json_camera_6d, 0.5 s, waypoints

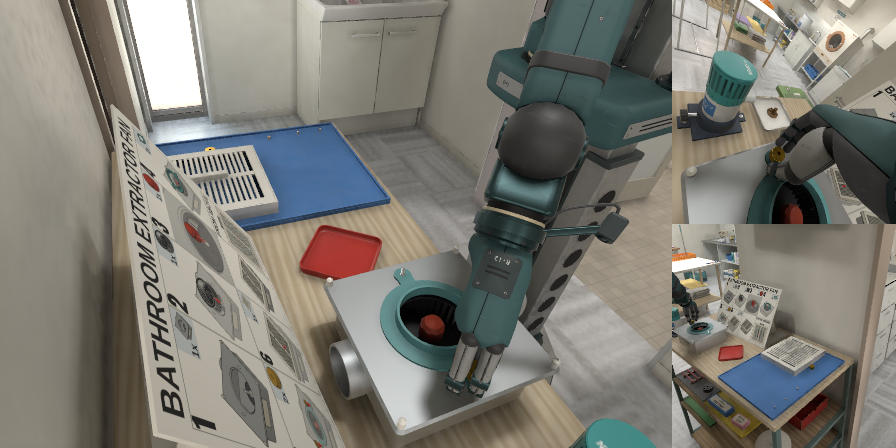R 147 151 449, 0 80 59, -53 50 -68, 27, tips 14 25 125, 22 67 125, 4 67 125. Base. Camera 496, 5 -77 -64
{"arm": {"position": [0.147, 0.151, 0.449], "rotation": [0.847, 0.317, -0.426, -0.531, 0.502, -0.683], "gripper": 0.027, "thumb": [0.014, 0.025, 0.125], "index": [0.022, 0.067, 0.125], "middle": [0.004, 0.067, 0.125]}, "base": [0.000, 0.000, 0.000]}

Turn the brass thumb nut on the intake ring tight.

{"arm": {"position": [0.151, 0.150, 0.448], "rotation": [0.750, 0.337, 0.569, 0.255, 0.646, -0.719], "gripper": 0.026, "thumb": [0.015, 0.025, 0.125], "index": [0.022, 0.068, 0.126], "middle": [0.004, 0.067, 0.125]}, "base": [0.000, 0.000, 0.000]}
